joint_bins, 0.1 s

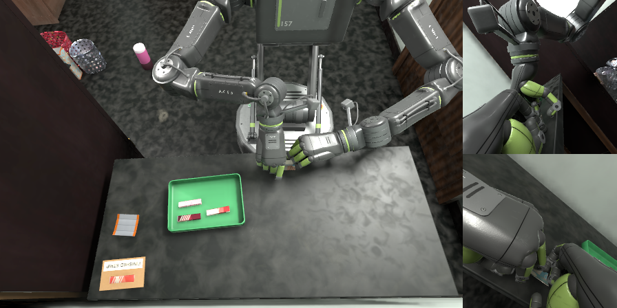R joints 75 31 -75 107 48 -87 68, 507 -70 775, -6 1 -100, 100 6 -6, 22, tips 17 21 106, 17 72 105, 6 44 74, -10 40 66, -21 39 59. L joints 60 37 -69 96 114 -30 -50, 492 -29 790, 14 -58 -80, -18 78 -60, 0, tips 21 -44 80, 17 -48 125, 6 -43 74, -10 -40 67, -22 -39 60. Torso joints 237. Base. Camera 843 -110 1512, -44 -11 -89, -7 99 -9

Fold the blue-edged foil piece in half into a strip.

128 128 128 128 128 128 128 61 128 128 128 128 128 128 128 128 128 128 128 128 128 128 128 128 127 129 126 129 126 127 0 128 128 128 128 129 127 128 128 128 128 128 128 128 128 128 128 128 128 128
